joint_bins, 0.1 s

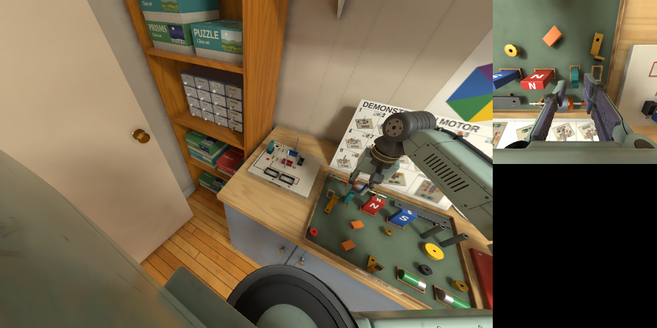R joints 65 97 -81 104 99 -96 40, 704 -109 98, 0 0 -100, 1 100 0, 31. Torso joints 610. Base. Camera 225 42 561, 59 36 -72, 52 -85 0

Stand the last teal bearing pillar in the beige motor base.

128 127 127 129 127 129 128 65 128 128 128 128
